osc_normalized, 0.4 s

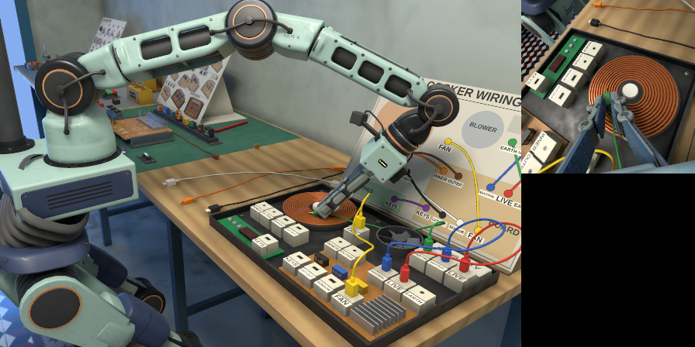R 396 -335 846, -41 49 -77, 77 64 -1, 11. Base. Camera -195 -942 1257, 53 76 -38, 82 -58 0

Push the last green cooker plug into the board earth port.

[0.132, -0.009, 0.174, -0.041, -0.124, 0.051, 1.00, 0.000, 0.000, 0.000]
